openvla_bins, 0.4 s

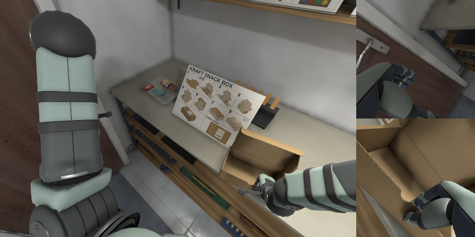R 306 275 601, -1 68 73, 49 -64 60, 0, tips 13 32 105, 18 44 106, 3 44 106, -10 46 102. L -365 38 685, 0 68 74, 54 62 -57, 70, tips 13 2 105, 18 -81 105, 4 -81 105, -11 -81 102. Base. Head 33 47. Camera 680, 0 -68 -73

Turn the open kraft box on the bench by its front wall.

138 135 120 128 154 156 1 130 142 121 127 120 124 128 124 126 128 124 127 128 128 128 128 128 128 224 128 128 128 128 128 128 128 128 128 128 128 128 128 128 128 128 128
